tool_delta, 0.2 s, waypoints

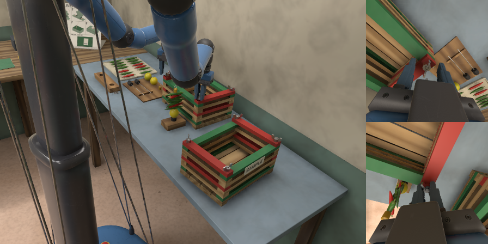R 118 674 1246, 0 100 0, 91 0 -41, 16. L -34 673 1469, 0 100 0, -95 0 32, 50. Base. Camera 843, 4 55 84, 100 -7 0

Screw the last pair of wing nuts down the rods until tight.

R501501500500500556484 L499500500 B500500500
